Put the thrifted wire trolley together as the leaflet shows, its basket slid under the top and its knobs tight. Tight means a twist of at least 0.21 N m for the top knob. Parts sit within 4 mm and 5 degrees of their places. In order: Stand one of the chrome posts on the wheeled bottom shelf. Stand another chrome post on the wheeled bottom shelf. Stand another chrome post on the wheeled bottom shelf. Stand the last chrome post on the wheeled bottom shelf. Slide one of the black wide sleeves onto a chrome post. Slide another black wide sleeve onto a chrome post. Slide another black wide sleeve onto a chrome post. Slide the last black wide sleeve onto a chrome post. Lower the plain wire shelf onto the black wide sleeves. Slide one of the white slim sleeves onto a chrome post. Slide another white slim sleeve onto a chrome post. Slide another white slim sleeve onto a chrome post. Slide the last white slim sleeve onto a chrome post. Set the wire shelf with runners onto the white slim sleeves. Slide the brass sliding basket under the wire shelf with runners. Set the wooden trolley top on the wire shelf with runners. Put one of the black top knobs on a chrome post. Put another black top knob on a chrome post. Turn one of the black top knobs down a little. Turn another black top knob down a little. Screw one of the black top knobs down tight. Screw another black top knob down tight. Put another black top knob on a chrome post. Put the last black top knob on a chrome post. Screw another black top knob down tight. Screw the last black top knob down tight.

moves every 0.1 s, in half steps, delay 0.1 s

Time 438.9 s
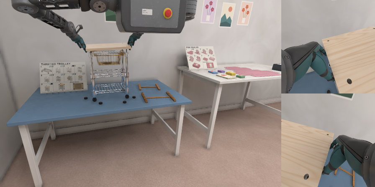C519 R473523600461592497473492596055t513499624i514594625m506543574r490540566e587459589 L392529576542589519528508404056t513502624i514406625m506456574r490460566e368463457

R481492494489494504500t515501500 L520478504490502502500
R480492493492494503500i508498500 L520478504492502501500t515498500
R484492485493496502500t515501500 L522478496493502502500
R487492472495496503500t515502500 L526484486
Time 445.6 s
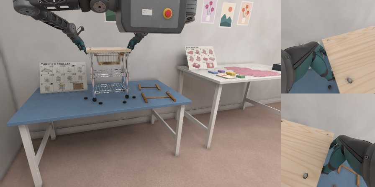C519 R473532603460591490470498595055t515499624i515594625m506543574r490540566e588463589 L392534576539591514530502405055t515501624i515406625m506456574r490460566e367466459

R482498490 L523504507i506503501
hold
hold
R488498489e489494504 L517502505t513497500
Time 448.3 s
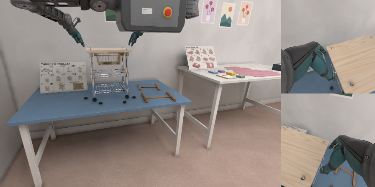C519 R478517604459591490469497595055t515499625i515594625m506543574r490540566e595454586 L388520575540591515529503404055t515501625i515406625m506456574r490460566e368460456

Rt500492499i506508500m498528544
Rt500491499i506507500m499552544
Rt500493499i505506499m500552527
Ri503503499m502538507
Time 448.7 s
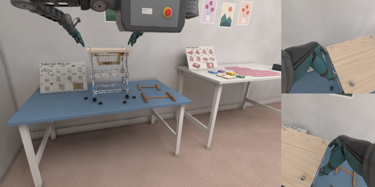C519 R478517604459591490469497595079t515491624i521603625m504568618r490540566e595454586 L388520575540591515529503404055t515501625i515406625m506456574r490460566e368460456

Rm502518500
hold
hold
hold
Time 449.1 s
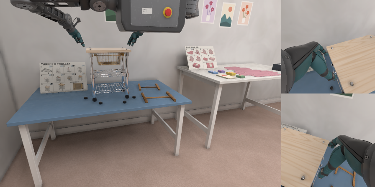C519 R478517604459591490469497595096t515488623i523606624m507606625r490540566e595454586 L388520575540591515529503404055t515501625i515406625m506456574r490460566e368460456

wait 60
Li501499500m500500502
Lt500503500i503495500m499497518
Lt500508499i506494500m499484538
Lt500510499i506493500m500452546
Lt500508499i505496500m501442532
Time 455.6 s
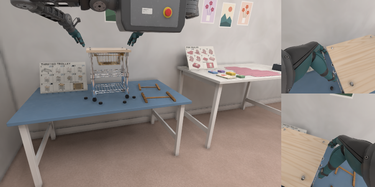C519 R478517604459591490469497595096t515488623i523606624m507606625r490540566e595454586 L388520575540591515529503404067t515506624i520400625m505449604r490460566e368460456

Li503495499m501455512
Lm501478500
hold
hold
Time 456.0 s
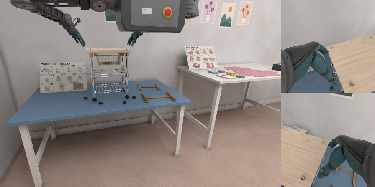C519 R478517604459591490469497595096t515488623i523606624m507606625r490540566e595454586 L388520575540591515529503404096t515512623i523394624m506395625r490460566e368460456

Lm500499500
hold
R509500502t500517501i500484501m500488500
R525500508
R549502514t500515501i500487500m500488500
R573508520501498499500t499513500i500488500m500488500
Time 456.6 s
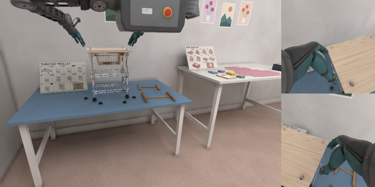C519 R480517604459591490469497595080t516500624i523593625m507597625r490540566e597454586 L388520575540591515529503404096t515512623i524394624m506393625r490460566e368460456

R579524511503496497500t499514500i500487500m500488500
R562546491501494496500t500506500i500488500m500488500
R533570463502492494500t500504500i500495500m500489500e522524487
R509590441502492494500t500502500i500498500m500495500e496536502
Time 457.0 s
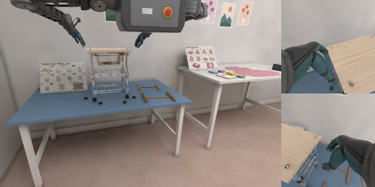C519 R493522606461592490467496594051t515515624i523578625m506583625r490540566e609456579 L388520575540590515529503404096t515512623i524394624m506393625r490460566e368460456

R494602428504490496500m500496500e481552510
R488606423502490494500t500499500m500499500e472560513
R488606423504490493500t501505499i500496499m500496499r500500499e465566512
R490604424505490494500t501500500i501500500m500499500r499500500e462566509
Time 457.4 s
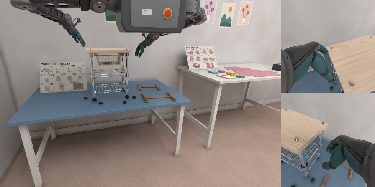C519 R494541593465593489461496592046t515516624i523576625m506577625r490540566e607466580 L388520575540591515529503404096t515512623i524394624m506393625r490460566e368461455

R491606423504490496500t501507500i500498500m500497500r500500499
R491606423502492494500t500500501i500501501m500501501r500500501
R489606421502492494500m500501500e454576497
R490606424505490494500i500501500e450576493
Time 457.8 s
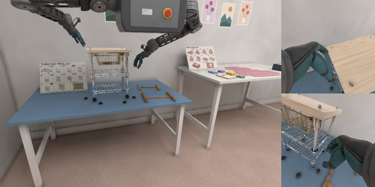C519 R492562578470595490454495589039t516520624i524575625m506574625r490540566e599480581 L388520575540591515529503404096t515512623i524394624m506393625r490460566e368461456

R486606429507488493500e444574491
R478606435506484490500e436572488
R463606448508476485500e417562491
R447608464512468481500e397552492
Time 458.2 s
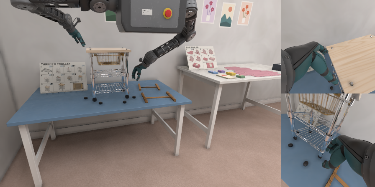C519 R489583563476597491447495585042t515518625i524575625m506576625r490540567e588495580 L388520575540591515529503404096t515512623i524394624m506393625r490460566e368461455

R436604476513464477500e383544490
R432600480514462475500e380538485
R442584484513468479500e402534478
R458560490510476485500e439532473
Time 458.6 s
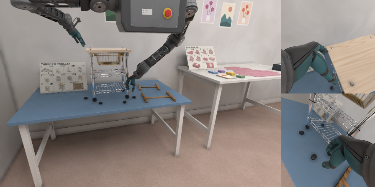C519 R478605557492600496428497569042t515518625i524576625m506576625r490540567e566504577 L388520575540591515529503404096t515512623i524394624m506393625r490460566e368461455

R478534494506486490500e475524477
R491516498
hold
hold
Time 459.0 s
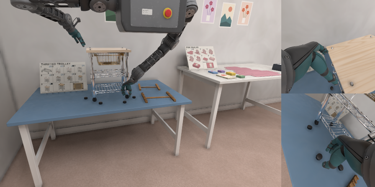C519 R473613555500600500420500560042t515518625i524576625m506576625r490540567e558509573 L388520575540591515529503404096t515512623i524394624m506393625r490460566e368461455

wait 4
R501500499
hold
hold
hold
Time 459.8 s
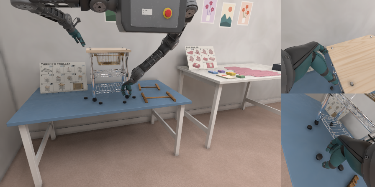C519 R473613555500600500420500560042t515518625i524576625m506576625r490540567e558510573 L388520575540591515529503404096t515512623i524394624m506393625r490460566e368461455

R496508502
R492518501e500518484
R483532498e500534470
R479544497e496542459
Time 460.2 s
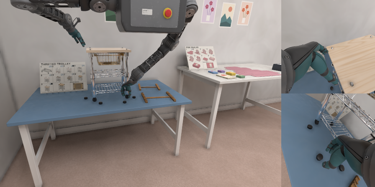C519 R471616556500600500420500560042t515518625i524576625m506576625r490540567e558511572 L388520575540591515529503404096t515512623i524394624m506393625r490460566e368461455

R479546497e493542457
R484544500
R493538499
R497530500
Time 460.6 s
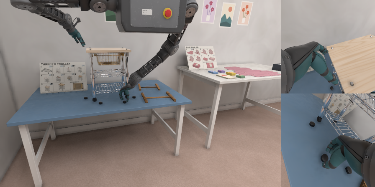C519 R468625555500600500420500560042t515518625i524576625m506576625r490540567e556519564 L388520575540591515529503404096t515512623i524394624m506393625r490460566e368461455

R500520500
R500512500
R500506500
hold
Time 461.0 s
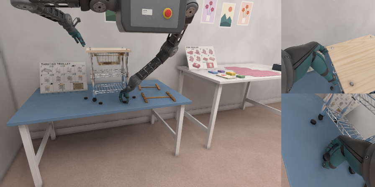C519 R467628555500600500420500560042t515518625i524576625m506576625r490540567e555521561 L388520575540591515529503404096t515512623i524394624m506393625r490460566e368461455

Rt500499499
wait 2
Rt500505500i500495500m500495500 L490514496500504503500t500484501i500512501m500512500
Rt500505500 L477534490499510507500
Ri500495500m500495500 L458564484498516514500t500486500i500513500m500512500
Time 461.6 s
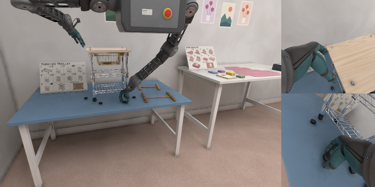C519 R467628555500600500420500560039t515520624i524573625m506573625r490540567e554521561 L387522574539591514528503404088t515504624i523402626m506400625r490460566e368461455

Rt500503500i500495500m500495500 L443588479497522521500t499488500i500511500m500512500
R500498500t500503500i500495500m500495500 L432604477497526524500t500486500i500512500m500512500
Rt500503500i500495500m500495500 L432610477499528526500t500493500i500512500m500512500
Rt500504500i500495500m500495500 L452614485499528526500t500496500i500510500m500511500
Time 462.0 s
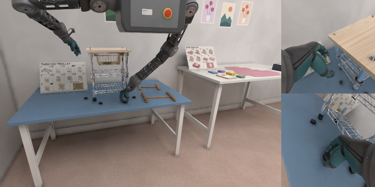C519 R467628555500600500420500560028t516524624i524567625m506567625r490540567e555521561 L375539570528596507512504401056t515487624i523417625m506415625r490460566e368464457

Ri500495500m500495500 L480616493499528526500t500497500i500505500m500505500
R500494500500498500500t499499500i500495500m500499500 L515620508497526524500t500497500i500503500m500504500
R503486500t500504499i500498499m500498499r500500499 L538624518497524524500t500497500e506556553
R503470500499498499500t501512497i499497498m500496498r500500497e516490515 L551626524497524521500t500497500i500503500m500503500e511560563
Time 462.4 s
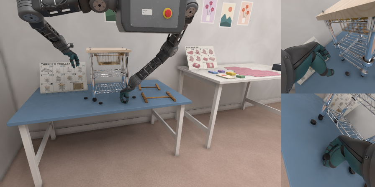C519 R467628555500600500420500560026t515523625i524563626m506564626r490540567e555521561 L372563569513599502492503400045t515484624i523424625m506423625r490460566e368472464

R501450499499498499500t502517496i499496498m499494497e528490517 L550626522500520518500t500501500i500501500m500501500
R493428493500490500500t501513497m499495498r500500497e527478529 L535630515499514513500t500499500i500499500
R485410487500482500500t501511498i499494499m500494498r500500497e518462543 L522634506499508510500i500499500
R475394477500470500500r500500497e502444555 L507632501t500499500
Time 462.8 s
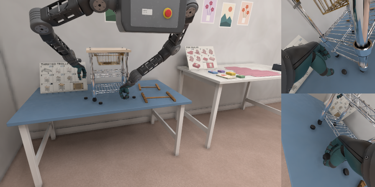C519 R467617554500600500417500556023t515526624i524564625m506564625r490540563e559518565 L380589572502600500479500402043t515483624i523425625m506425625r490460566e371485476

R466384470499458499500t501513497i499493498m500493498r500500497e488430562 L500622500
R461380463499452499500t501515496r500500497e474418563 L497598497
R461376463499450499500t501517496i499492498m499492497e465410557 L498568496
R467374465500456500500r500501497e466402553 L497532497
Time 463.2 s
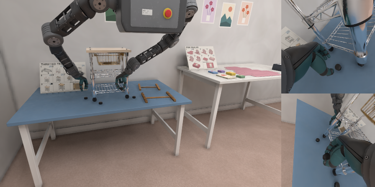C519 R461594548500600500405500531022t515526624i524563625m506564625r490540559e558506576 L381611572500600500478500402043t515482624i523424625m506425625r490460566e379501483

R473372473500466500500e470400546
R485368481497478500500t501516496i498491497e484402539 L497500500
R492366488497488500500r500501499e495406533
R500364494e502406528
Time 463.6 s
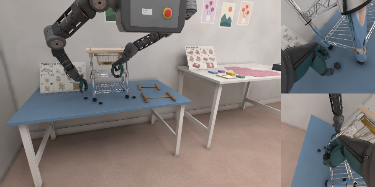C519 R457568543500600500401500510022t515527624i524563625m506564625r490541557e553486586 L380614572500600500478500402043t515482624i523424625m506425625r490460566e382504484

R501366496500498500500
R501364496500498500500r500501499
R501364496e511410512
R503364497499498499500e510404506 Le500500500
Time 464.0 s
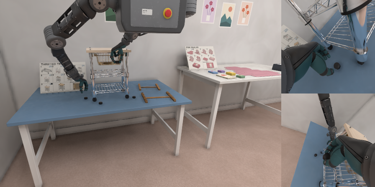C519 R457541542499600500400499508022t515527624i523563625m506564625r490543556e554469590 L380614572500600500478500402043t515482624i523424625m506425625r490460566e382505484

R503364497499498499500e510402501
R503366497499496499500
R503368497500494500500 L500500500
R503392508500486500500
